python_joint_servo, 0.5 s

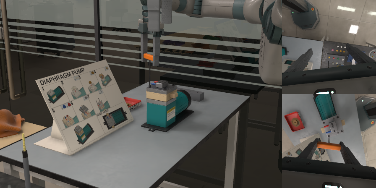R joints 86 44 -78 113 -89 99 -156, 558 -214 288, 1 0 -100, -70 71 0, 79. L joints 8 123 14 115 129 -94 28, 378 460 532, 0 0 -100, 0 100 0, 128. Torso joints 792. Base. Camera 198 1347 640, 24 -93 -30, -97 -25 0
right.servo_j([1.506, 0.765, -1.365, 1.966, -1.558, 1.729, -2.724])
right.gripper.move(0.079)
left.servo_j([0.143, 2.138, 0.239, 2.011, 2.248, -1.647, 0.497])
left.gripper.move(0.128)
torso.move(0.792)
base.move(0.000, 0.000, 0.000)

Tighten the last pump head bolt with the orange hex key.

right.servo_j([1.496, 0.764, -1.367, 1.965, -1.568, 1.727, -2.541])
right.gripper.move(0.069)
left.servo_j([0.141, 2.139, 0.240, 2.011, 2.248, -1.646, 0.497])
